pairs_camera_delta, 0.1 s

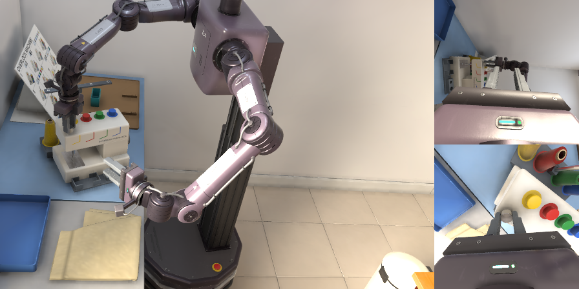R -531 -63 1643, -18 77 61, 36 -53 77, 25. L -312 64 1311, -77 -50 41, 18 -78 -60, 32. Base. Camera 1282, 18 -77 -61

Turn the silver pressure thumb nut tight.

R: position x=+0 y=+0 z=-1 rotation rx=-4.7 ry=+20.5 rz=+16.1 grip=-25 | L: position x=+0 y=+0 z=+0 | base forward=+0 left=+0 turn_left=+0.0
